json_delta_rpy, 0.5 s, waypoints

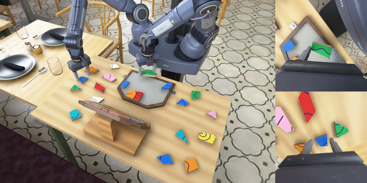R 478 -315 36, 0 0 -100, 94 -33 0, 60. L 293 -7 60, 0 0 -100, -74 67 0, 70. Base. Camera 1048 374 789, -60 -35 -72, -50 87 -1

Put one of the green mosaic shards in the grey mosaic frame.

{"right": {"rotation": {"roll": -0.1, "pitch": -0.1, "yaw": 0.1}}, "left": {"position": {"x": 6.5, "y": -63.2, "z": -12.0}, "rotation": {"roll": -0.1, "pitch": 0.1, "yaw": -29.5}, "grip": 0.55}, "base": {"forward": -0.2, "left": -0.1, "turn_left": 0.0}}
